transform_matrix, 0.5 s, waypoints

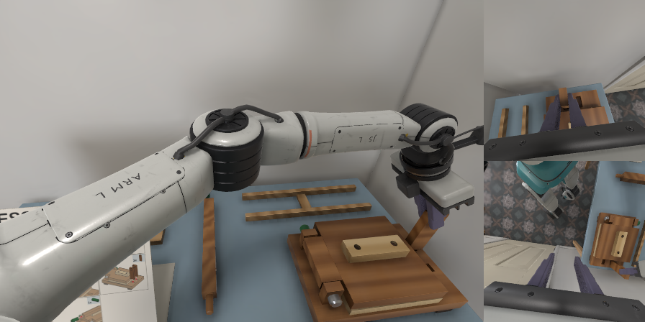R 330 -266 327, 0 0 -100, 83 56 0, 50. L 626 -167 160, 30 -42 -86, -83 -56 -2, 18. Base. Camera 149 41 529, 73 38 -56, 47 -89 0
right matrix: -0.559 0.829 0.002 0.330 0.829 0.559 -0.001 -0.266 -0.002 0.002 -1.000 0.327; gripper: 0.050
left matrix: 0.473 -0.829 0.299 0.626 -0.715 -0.559 -0.419 -0.167 0.514 -0.016 -0.857 0.160; gripper: 0.018
base: 0.000 0.000 0.000

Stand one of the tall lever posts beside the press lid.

right matrix: -0.559 0.829 0.003 0.330 0.829 0.559 0.000 -0.266 -0.002 0.002 -1.000 0.328
left matrix: 0.494 -0.820 0.287 0.628 -0.712 -0.572 -0.407 -0.160 0.498 -0.004 -0.867 0.152; gripper: 0.000
